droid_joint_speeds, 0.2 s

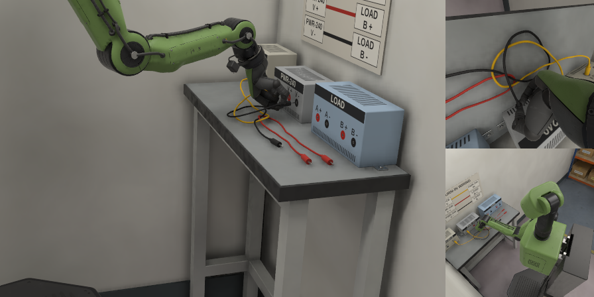R joints 22 3 78 -64 -107, 634 -236 41, 61 -61 -51, 17 73 -66, 2, tips 17 34 106, 18 57 109, 7 44 65, -10 43 58. Torso joints 759. Base. Camera -295 -1323 460, 53 77 -36, 83 -55 4

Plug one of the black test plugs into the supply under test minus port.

[0.08, 0.01, -0.13, 0.05, 0.00, 1.00, 0.000, 0.000, 0.000, 0.000, 0.000, 0.000, 0.000, 0.000, 0.000, 0.000, 0.000, 0.000, 0.000, 0.000, 0.000, 0.00]
